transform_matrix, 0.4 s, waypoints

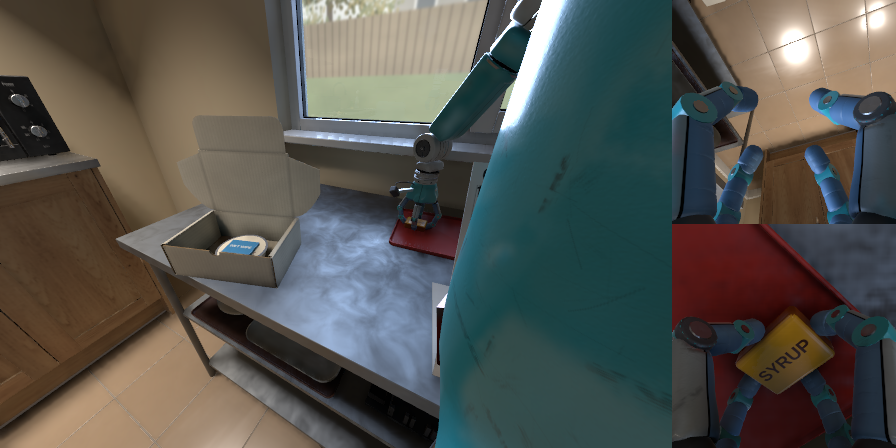R 250 -681 19, 0 0 -100, 8 -100 0, 41, tips 0 -27 121, 33 0 123, 0 27 121, -33 0 123. L 348 140 248, 7 0 -100, -52 85 -4, 52, tips 0 33 123, 33 0 123, 0 -33 123, -33 0 123. Base. Head -56 30. Camera 127 -75 345, 48 -72 -50, -83 -56 0
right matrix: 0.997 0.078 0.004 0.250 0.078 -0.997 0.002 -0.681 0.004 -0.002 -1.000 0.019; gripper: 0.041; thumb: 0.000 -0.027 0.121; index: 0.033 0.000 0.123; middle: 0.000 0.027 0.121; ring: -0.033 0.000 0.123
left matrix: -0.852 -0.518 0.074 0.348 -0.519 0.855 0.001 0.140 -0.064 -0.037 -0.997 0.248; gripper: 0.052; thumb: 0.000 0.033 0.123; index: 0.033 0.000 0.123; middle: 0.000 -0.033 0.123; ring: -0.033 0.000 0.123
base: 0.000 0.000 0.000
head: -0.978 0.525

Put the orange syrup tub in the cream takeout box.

right matrix: 0.997 0.078 0.004 0.256 0.078 -0.997 0.002 -0.653 0.004 -0.002 -1.000 0.069; gripper: 0.026; thumb: 0.000 -0.024 0.121; index: 0.021 0.000 0.120; middle: 0.000 0.021 0.120; ring: -0.021 0.000 0.120
left matrix: -0.855 -0.513 0.078 0.348 -0.514 0.858 0.004 0.140 -0.069 -0.037 -0.997 0.248; index: 0.034 0.000 0.123; middle: 0.000 -0.034 0.123; ring: -0.034 0.000 0.123
